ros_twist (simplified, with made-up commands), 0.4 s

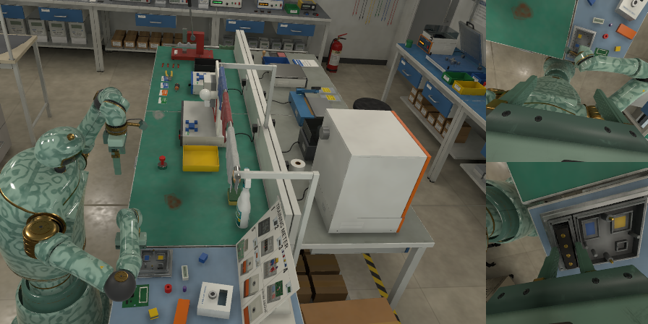R 369 -119 838, 0 0 -100, 100 -2 0, 32. L 345 -47 1254, 0 0 -100, 0 -100 0, 110. Base. Camera 554 -1221 2107, 15 80 -58, 99 -12 9

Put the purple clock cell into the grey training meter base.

right_twist: {linear: {x: 0.000, y: -0.002, z: 0.027}, angular: {x: 0.00, y: 0.00, z: -0.02}}
right_gripper: {position: 0.032}
left_twist: {linear: {x: 0.000, y: 0.000, z: 0.000}, angular: {x: 0.00, y: 0.00, z: 0.00}}
left_gripper: {position: 0.110}
cmd_vel: {linear: {x: 0.000, y: 0.000}, angular: {z: 0.000}}
